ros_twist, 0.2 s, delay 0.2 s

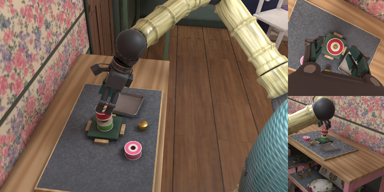R 692 -5 160, 36 14 -92, 34 -94 -1, 77. Camera 380 549 730, 23 -72 -66, -95 -32 2

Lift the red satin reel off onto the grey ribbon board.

twist: {linear: {x: -0.003, y: 0.001, z: -0.063}, angular: {x: 0.00, y: 0.00, z: 0.00}}
gripper: {position: 0.077}
